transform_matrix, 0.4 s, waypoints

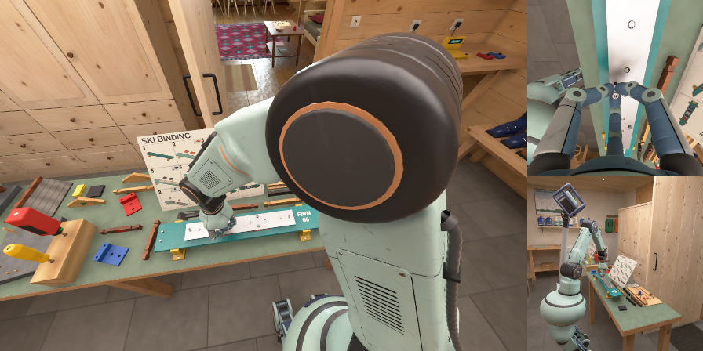R 303 297 95, 0 0 -100, 87 -50 0, 2, tips 0 -9 145, 8 4 145, -7 4 145. Base. Head -9 52. Camera 47 199 678, 61 -9 -78, -15 -99 0
matrix: 0.497 0.868 -0.004 0.303 0.868 -0.497 0.000 0.297 -0.002 -0.004 -1.000 0.095; gripper: 0.002; thumb: 0.000 -0.009 0.145; index: 0.008 0.004 0.145; middle: -0.007 0.004 0.145
base: 0.000 0.000 0.000
head: -0.150 0.901

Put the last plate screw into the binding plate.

matrix: 0.497 0.868 -0.004 0.303 0.868 -0.497 0.000 0.297 -0.002 -0.004 -1.000 0.086; gripper: 0.000; thumb: 0.000 -0.007 0.144; index: 0.005 0.002 0.143; middle: -0.003 0.002 0.143
